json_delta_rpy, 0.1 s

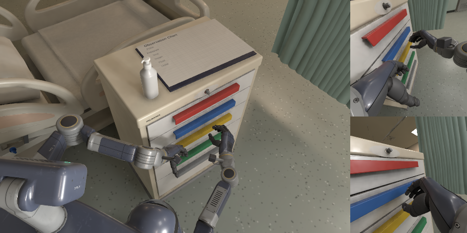R 607 -337 199, 67 60 -44, 73 -42 53, 22, tips 15 29 124, 22 66 125, 4 66 125, -12 66 122, -27 68 109. L 414 -223 208, -8 -36 -93, -99 16 2, 84, tips 14 3 125, 21 -96 125, 4 -97 125, -12 -97 122, -28 -97 106. Camera -81 -311 1165, 61 13 -78, 19 -98 -2

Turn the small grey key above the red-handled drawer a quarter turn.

{"right": {"position": {"x": 2.8, "y": 1.3, "z": 23.9}, "rotation": {"roll": -0.7, "pitch": -1.7, "yaw": -1.6}}}
